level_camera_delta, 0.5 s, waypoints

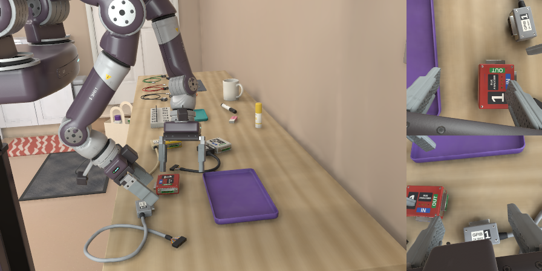R -151 432 822, 63 76 16, 25 0 -97, 94. L -75 429 928, -5 90 -43, -99 1 13, 94. Camera 491, -1 34 94, 100 4 0

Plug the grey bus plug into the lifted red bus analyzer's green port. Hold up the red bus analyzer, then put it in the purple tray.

R493521495499500500482 L466510525501485500484
